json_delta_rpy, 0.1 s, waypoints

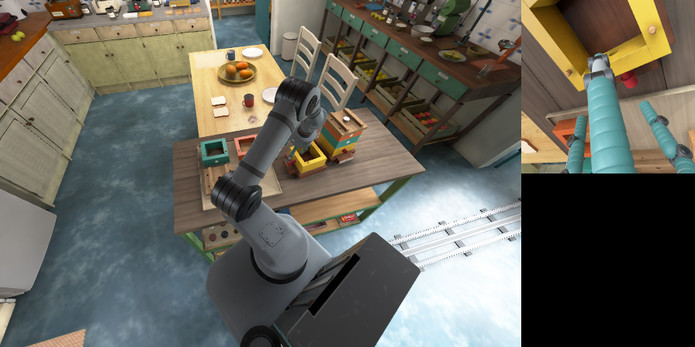R 385 -428 121, 28 -9 -96, -95 10 -28, 92. Base. Head -41 55. Camera -6 122 864, 43 -38 -82, -65 -76 0

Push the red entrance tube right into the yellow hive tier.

{"arm": {"position": {"x": 10.8, "y": -2.8, "z": -40.0}, "rotation": {"roll": -0.3, "pitch": -0.2, "yaw": 0.0}}, "base": {"forward": 0.3, "left": 0.4, "turn_left": 0.0}, "head": {"pan": 0.4, "tilt": 0.1}}
